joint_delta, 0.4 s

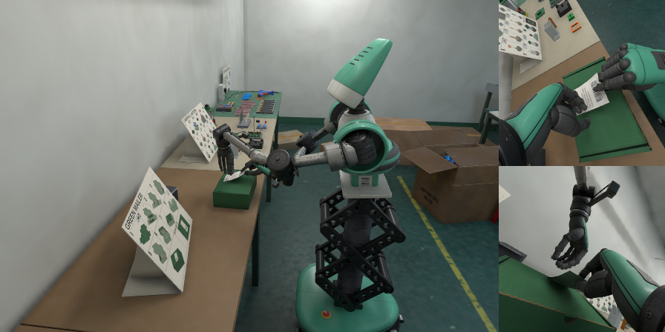R joints 50 28 -88 107 -53 -93 97, 523 -45 125, 87 -17 -47, 46 -11 88, 0, tips 16 41 124, 17 51 125, 6 45 63, -10 43 56, -22 42 51. L joints 76 4 -51 52 67 -92 -38, 575 1 138, -15 27 -95, -19 94 29, 16, tips 15 -31 124, 20 -62 125, 4 -63 125, -13 -63 121, -28 -65 109. Torso joints 257. Base. Camera 229 1404 824, 16 -90 -41, -98 -18 0

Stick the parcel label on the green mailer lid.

R482494491477482500521500t503512495i503486493m500500500r500499500l501500500 L484462486476481534511499t500500500i500500500m500500500r500500500l500500500 B500500500
